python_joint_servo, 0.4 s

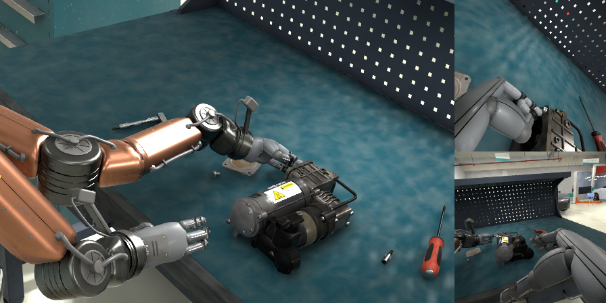R joints 2 27 -11 115 -89 -51 96, 503 -85 177, -4 86 -51, 97 15 18, 81, tips 13 -10 103, 18 89 104, 3 90 105, -11 90 102. L joints -26 107 -103 86 -23 -46 -145, 716 300 63, 91 -37 -18, -25 -85 47, 0, tips 18 -37 67, 16 -34 102, 5 -37 63, -9 -34 56. Torso joints 25. Camera 592 -945 874, -1 84 -54, 99 8 9
right.servo_j([0.039, 0.471, -0.198, 2.006, -1.554, -0.890, 1.683])
right.gripper.move(0.081)
right.move_thumb(0.013, -0.010, 0.103)
right.move_index(0.018, 0.089, 0.104)
right.move_middle(0.003, 0.090, 0.105)
right.move_ring(-0.011, 0.090, 0.102)
left.servo_j([-0.452, 1.860, -1.796, 1.509, -0.405, -0.810, -2.539])
left.gripper.move(0.000)
left.move_thumb(0.018, -0.037, 0.067)
left.move_index(0.016, -0.034, 0.102)
left.move_middle(0.005, -0.037, 0.063)
left.move_ring(-0.009, -0.034, 0.056)
torso.move(0.025)

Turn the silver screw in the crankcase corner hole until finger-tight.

right.servo_j([0.040, 0.470, -0.198, 2.007, -1.555, -0.891, 1.683])
left.servo_j([-0.477, 1.837, -1.803, 1.534, -0.436, -0.813, -2.522])
left.move_thumb(0.018, -0.038, 0.067)
left.move_index(0.014, -0.044, 0.106)
